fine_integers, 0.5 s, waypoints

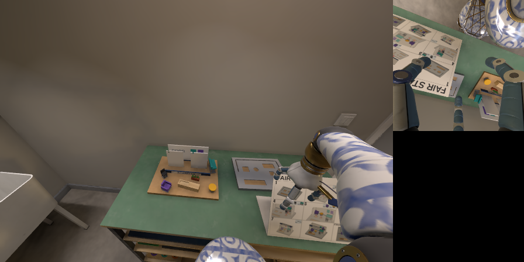R 316 -154 1163, 4 -1 -100, 18 98 0, 115, tips 0 -66 147, 56 33 147, -56 32 147. Base. Camera 27 159 1621, 81 8 -58, 10 -100 0
31600,-15390,116289,2846,30909,-30,11493,0,-6638,14704,5632,3250,14707,-5630,3247,14708,0,0,0

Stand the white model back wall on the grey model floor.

40558,-4594,114981,7873,29252,472,8161,0,-5317,14704,3874,2195,14702,-3876,2239,14703,28,-21,7
